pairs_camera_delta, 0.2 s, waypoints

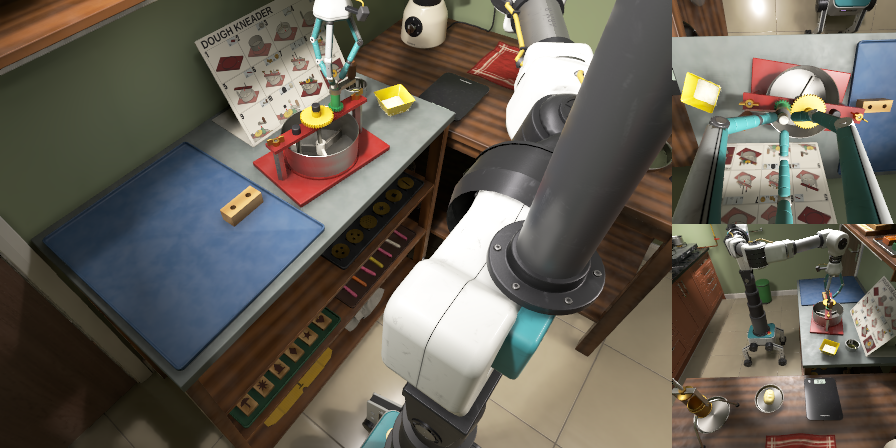R -5 -351 1074, 1 66 75, -95 25 -21, 25, tips 0 -18 199, 16 9 200, -16 10 199. Base. Camera 1677, -5 -63 -78

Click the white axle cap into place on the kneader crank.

position x=-1 y=-1 z=-1 rotation rx=+2.0 ry=+1.2 rz=-1.1 grip=+1 thumb thumb_x=+0 thumb_y=-1 thumb_z=+0 index index_x=+0 index_y=+0 index_z=+0 middle middle_x=+1 middle_y=+0 middle_z=+0 | base forward=+0 left=+0 turn_left=+0.0
